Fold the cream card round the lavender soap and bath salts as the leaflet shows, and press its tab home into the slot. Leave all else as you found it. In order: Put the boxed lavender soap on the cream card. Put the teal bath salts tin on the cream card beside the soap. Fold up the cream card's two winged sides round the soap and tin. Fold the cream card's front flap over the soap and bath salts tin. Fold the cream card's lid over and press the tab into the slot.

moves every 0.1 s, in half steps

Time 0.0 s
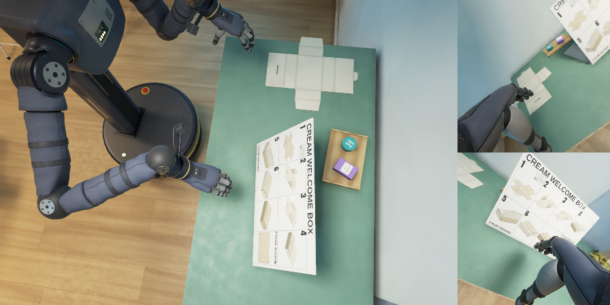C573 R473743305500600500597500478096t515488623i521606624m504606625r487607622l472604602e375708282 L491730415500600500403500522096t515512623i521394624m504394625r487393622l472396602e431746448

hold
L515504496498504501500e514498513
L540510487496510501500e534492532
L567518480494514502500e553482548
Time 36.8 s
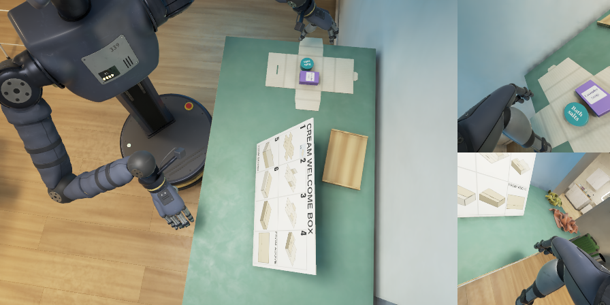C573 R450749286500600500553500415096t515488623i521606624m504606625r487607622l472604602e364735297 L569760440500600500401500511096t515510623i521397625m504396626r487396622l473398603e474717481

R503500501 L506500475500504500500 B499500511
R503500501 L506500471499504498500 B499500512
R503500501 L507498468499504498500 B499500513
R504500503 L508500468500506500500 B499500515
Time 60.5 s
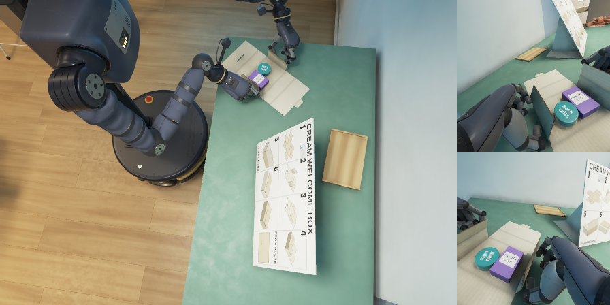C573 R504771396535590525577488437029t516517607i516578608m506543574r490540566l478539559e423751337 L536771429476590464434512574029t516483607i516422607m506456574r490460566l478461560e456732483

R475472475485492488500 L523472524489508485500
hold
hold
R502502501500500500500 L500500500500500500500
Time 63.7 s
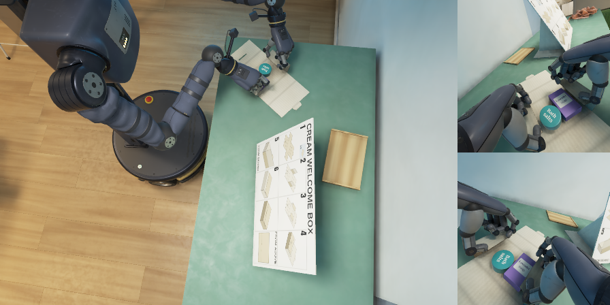C573 R512767403525594523585490449030t515516607i516578607m506543574r490540566l478539560e432748342 L528767422476594477442505581029t516484607i516423607m506456574r490460566l478461560e455733484

R512412481492478503500t499500500e547474473 L498424533507494494500
R528418466491470507500 L486436548508492490500
R544436453490468509500t502501500 L472456562508492490500
R561464446490466509500 L455482566508492490500
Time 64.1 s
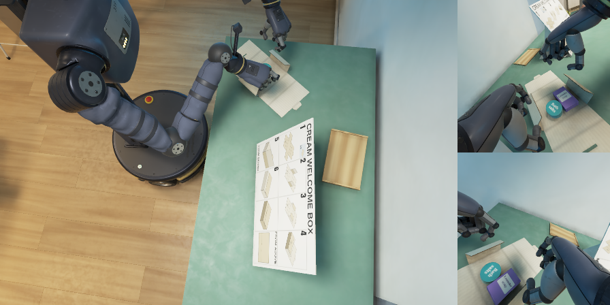C573 R518752396516596521595491469029t516516607i516578607m506543574r490540566l478539560e442741334 L524755434484597482437504578029t516483607i516423607m506456574r490460566l478461560e451730494

R572488446488466508500 L439504558508492490500
R580510449488466508500 L428522543508492490500
R580524454490468509500 L422530530508492490500
R579540457490468509500 L421538517508492490500
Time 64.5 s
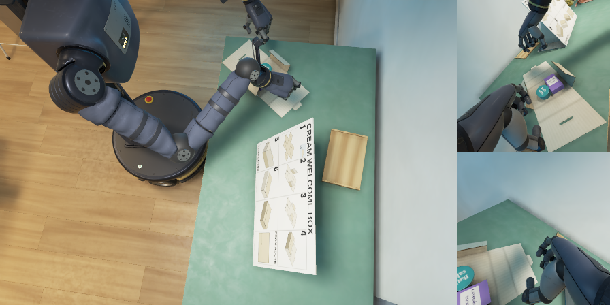C573 R534755385504599515600497494029t516517607i516578607m506543574r490540566l478539560e451733326 L509760442493599487433505574029t516483607i516423607m506456574r490460566l478461560e435733506

R573550462491468507500 L421544504508492490500
R565562465491466507500 L424548490508492490500
R555570470491466507500 L431550478508492490500
R536566479489468506500 L449544472508492490500
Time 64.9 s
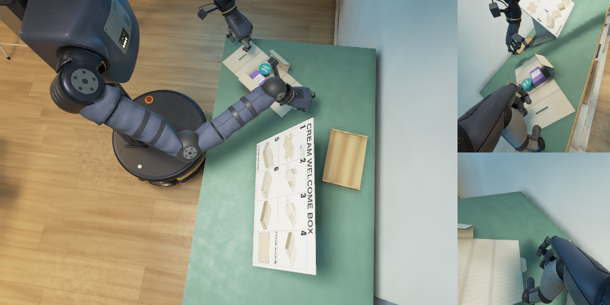C573 R547768378495600508598504518029t516517607i516578607m506543574r490540566l478539560e457726326 L494770440501600493429506570029t516483607i516423607m506456574r490460566l478461560e418736510

R517552489489470506500 L468532473506492490500
R506530496494480504500 L485516483505496493500
hold
hold
L500500500
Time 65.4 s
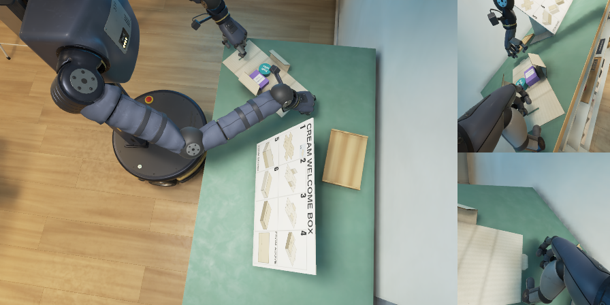C573 R548773377492600503595507530029t516517607i516578607m506543574r490540566l478539560e460724328 L492773437505600495427507568029t516483607i516423607m506456574r490460566l478461560e413739508

R496504499500502500500 L502504501
R490524492500508500500 L510524506500508500500
R483544487500514500500 L518542509500514500500
R487544491500512500500e484516492 L516540508500510500500
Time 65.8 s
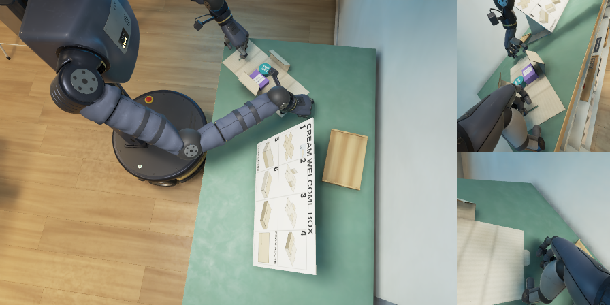C573 R546778375492600504597507524029t516517607i516578607m506543574r490540566l478539560e457727327 L494778438505600495431507572029t516484607i516423607m506456574r490460566l478461560e414738508

R493526497e493508495 L508526501
R494510504e496504500 L504510495
R490504509 L505504491
R490504509i500499501 L508504490t501500500
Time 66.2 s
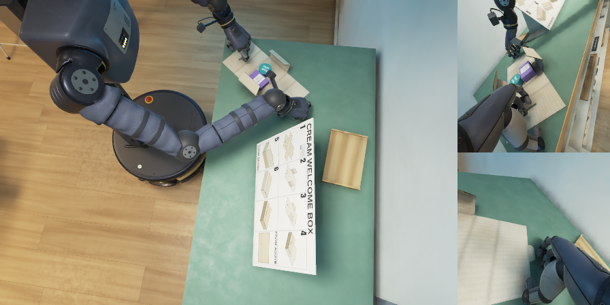C573 R545781376492600504597507522029t516517607i516578607m506543574r490540566l478539560e456728327 L495781438505600495432507573029t515483607i516423607m506456574r490460566l478461560e415739507

R493504508502500501500 L507504492
R496504505504500501500 L504504495
R496504505
R496502505504498501500
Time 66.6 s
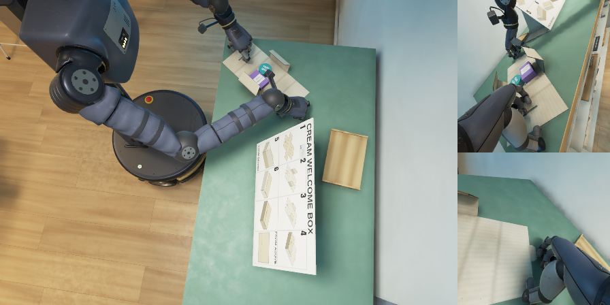C573 R544780376493600505597506522029t516517607i516578608m506543574r490540566l478539560e455729326 L496780437505600496432507573030t516484607i516423607m506456574r490460566l478461560e416739507

R496500505509498499500
R496500505514500497500
R496500505517500496500i501496500
R496498505516498493500i501496499 Lt501498499
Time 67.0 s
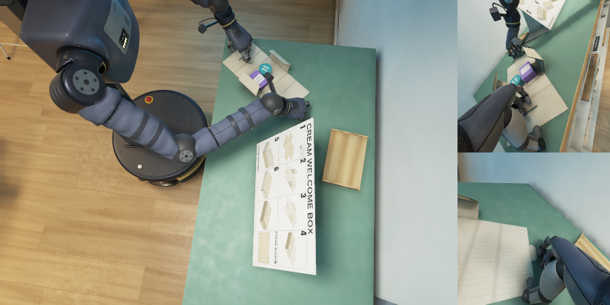C573 R543780377495599514598502522030t516517607i515580609m506543574r490540566l478539560e453730324 L496780437505600496432506573030t516485607i516423607m506456574r490460566l478461560e416739507

R495498507516498491500i501495499
R493498508517498489500i501495498
R491498512513498488500i501494498 Lt500498499
R488498515506498490500
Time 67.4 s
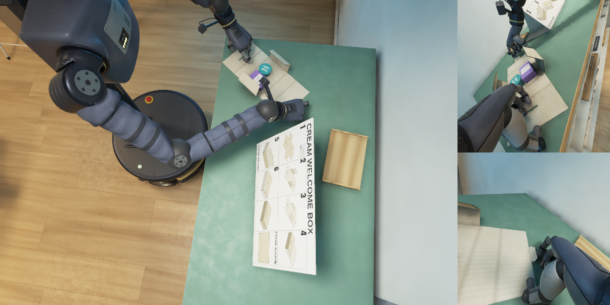C573 R543779377502597524597493522029t516517607i516579608m506543574r490540566l478539560e449733321 L496780437505600496432506573030t516484607i516423607m506456574r490460566l478461560e416739507

R487500517497498492500i501494499
R485504516485498499500i501494499 Lt500498499
R488506515477500504500
R492508514473502504500
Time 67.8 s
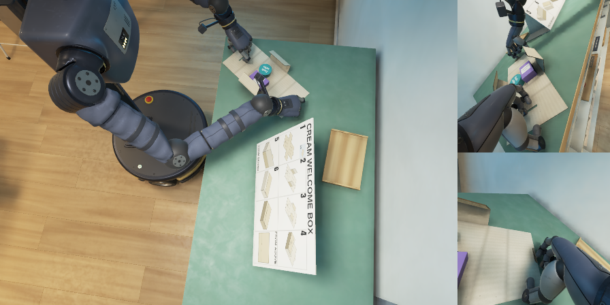C573 R541780380504599515597492522027t516517607i517574606m506543574r490540566l478539560e448734323 L496781437505600495432507573028t516483606i516423607m506456574r490460566l478461560e416739507

R496512511473502503500i500499501 Lt500499500
R498510506482500502500i500501501 L501502498
Ri500502501
Rt501499500i500503501
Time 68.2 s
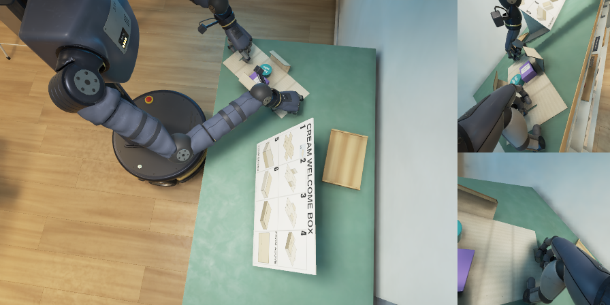C573 R540780381503600502597496523026t515518607i517573607m506543574r490540566l478539560e450734326 L496781437505600495432507573028t516483607i516423607m506456574r490460566l478461560e416739506

Rt501498500i499503501
Ri499504501 Lt499500500
R501506498t502498500
R505502493503500503500i499504501
R511498487507500505500t502498500i499504501
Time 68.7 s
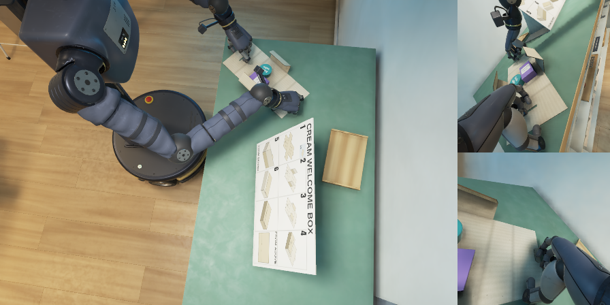C573 R540780381502600503597497523028t516517607i516576607m506543574r490540566l478539560e450734326 L496781437505600495432507573029t516483607i516423607m506456574r490460566l478461560e416739506

R518498481i499503501
R519498479501502503500t499500500
R513504488498500510500
R505508498498500516500i500499500 Lt500501500
